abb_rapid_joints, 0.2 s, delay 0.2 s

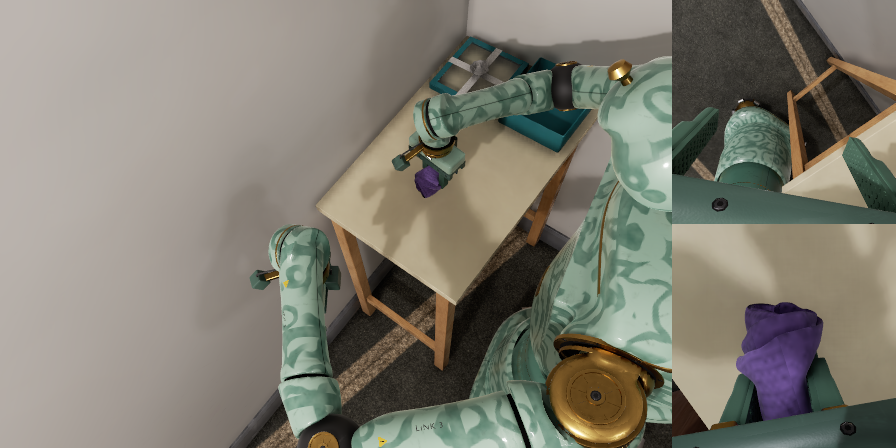R joints 43 29 -48 108 102 -139 36, 425 -162 91, 0 0 -100, 95 -32 0, 31. L joints 87 41 -87 98 117 -107 115, 491 199 181, 0 0 -100, 41 -91 0, 110. Torso joints 358. Base. Camera 178 423 1161, 33 -33 -89, -87 -47 -15
T_ROB_R: MoveAbsJ [43.1,29.4,-48.0,107.9,102.3,-139.4,36.3], vmax, fine, tool0;
T_ROB_R: g_MoveTo 30.5;
T_ROB_L: MoveAbsJ [87.4,41.1,-87.0,98.1,117.1,-106.8,115.0], vmax, fine, tool0;
T_ROB_L: g_MoveTo 110.0;
Set_torso [358.4];
Set_base [0.0,0.0,0.0];

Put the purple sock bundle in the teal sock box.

T_ROB_R: MoveAbsJ [50.9,32.7,-52.8,110.2,111.1,-139.7,42.1], vmax, fine, tool0;
T_ROB_R: g_MoveTo 30.1;
Set_base [0.0,0.1,0.0];
